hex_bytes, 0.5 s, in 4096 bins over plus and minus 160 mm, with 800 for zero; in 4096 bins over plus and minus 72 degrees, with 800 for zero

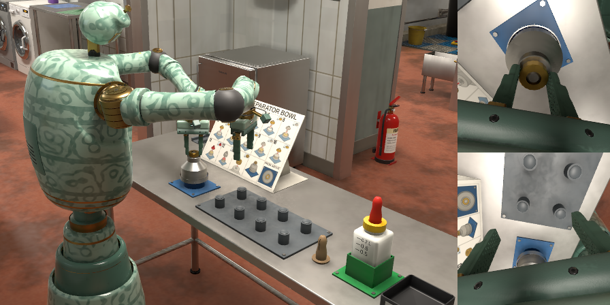R 57 680 1680, 0 100 1, -42 1 -91, 97. L -118 742 1826, 0 100 0, -100 0 4, 37. Base. Camera 873, 0 38 93, 100 -1 0

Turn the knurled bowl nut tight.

8008008008008008001E07FB8058047FF802E29C13800800800
